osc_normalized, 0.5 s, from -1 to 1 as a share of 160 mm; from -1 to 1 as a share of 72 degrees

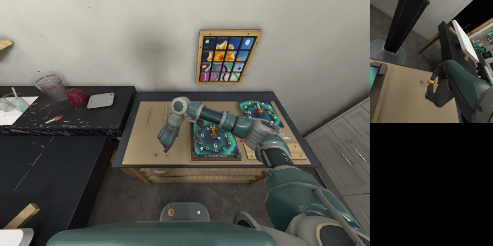R 395 72 890, 5 13 -99, -89 45 1, 5, tips 18 32 107, 18 59 108, 6 45 62, -10 43 56, -22 42 51. Base. Head 0 54. Camera 127 -2 1453, 59 0 -81, 0 -100 0

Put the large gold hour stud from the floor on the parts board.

[0.265, -0.193, -0.258, 0.035, -0.016, 0.068, 1.00, 0.000, 0.000, 0.000, 0.000, 0.000, 0.000, 0.000, 0.000, 0.000, 0.000, 0.000, 0.000, 0.000, 0.000, 0.000, 0.000, 0.000, 0.000, 0.000, 0.000]
